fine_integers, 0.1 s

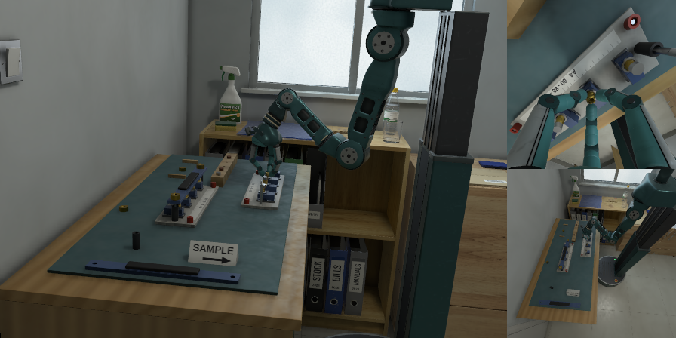R 408 -78 917, -6 -2 -100, -94 -32 7, 17, tips 0 -17 153, 14 8 152, -15 9 153. Base. Camera 275 1634 1409, 10 -96 -27, -99 -12 5
40825,-7820,91655,25086,-17969,-587,1691,0,-1703,15273,1393,804,15243,-1486,858,15255,0,0,0

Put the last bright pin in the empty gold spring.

41380,-7785,93388,25128,-17911,-582,2226,0,-1944,15267,1655,982,15240,-1621,942,15261,0,0,0
